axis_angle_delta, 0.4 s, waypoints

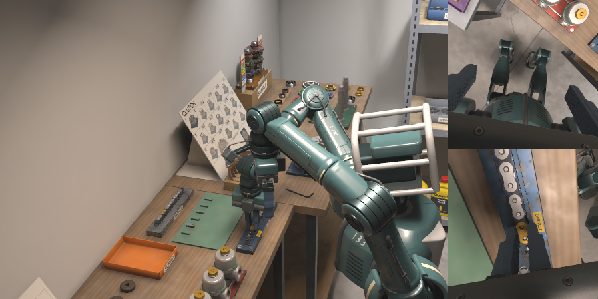R 364 -287 47, 0 0 -100, -92 39 0, 12. L 348 53 371, 0 0 -100, 0 -100 0, 110. Base. Camera 448 1205 1140, -1 -88 -48, -100 4 -6

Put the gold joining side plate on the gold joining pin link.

right position: 0.0 0.0 -0.3; rotation: -0.06 -0.44 0.90 0.3; gripper: 0.0
left position: 0.0 0.0 0.0
base: -0.1 0.0 0.0
